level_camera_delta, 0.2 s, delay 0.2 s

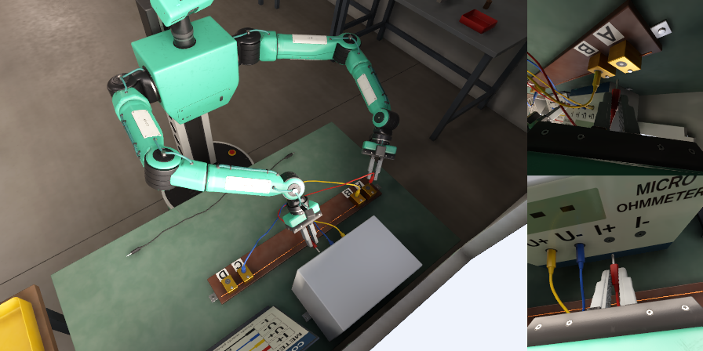R 167 984 414, 36 77 -53, -82 0 -57, 12. L 408 979 663, -19 64 -74, 97 -1 -25, 12. Base. Camera 1088, 1 83 56, 100 -1 0

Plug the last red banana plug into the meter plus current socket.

R511500484500498500489 L503521502499501500489 B500500500
